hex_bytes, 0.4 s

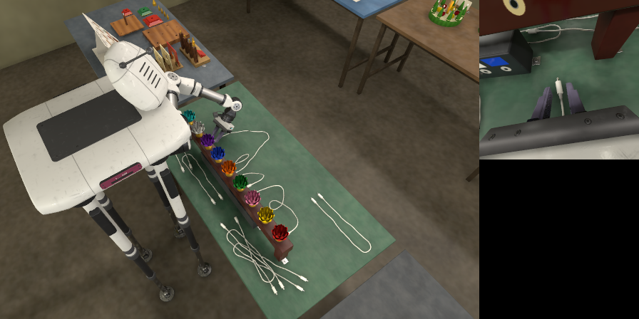R -167 1423 1132, -53 71 -46, -66 0 75, 29. Base. Camera 2248, -2 82 57, 100 2 0

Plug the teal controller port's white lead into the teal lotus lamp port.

7D9807882800800800BDA800800800
